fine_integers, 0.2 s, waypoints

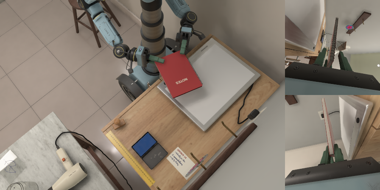R 234 -157 116, 88 47 -2, -1 -2 -100, 13. L 273 -58 116, 57 -82 0, -1 0 100, 40. Camera 618 -536 1055, -32 20 -93, 67 74 -8
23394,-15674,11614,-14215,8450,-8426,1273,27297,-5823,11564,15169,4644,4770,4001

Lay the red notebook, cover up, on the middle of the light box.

23387,-15653,11707,-14146,8378,-8479,0,27535,-6217,11486,15182,4647,4764,113
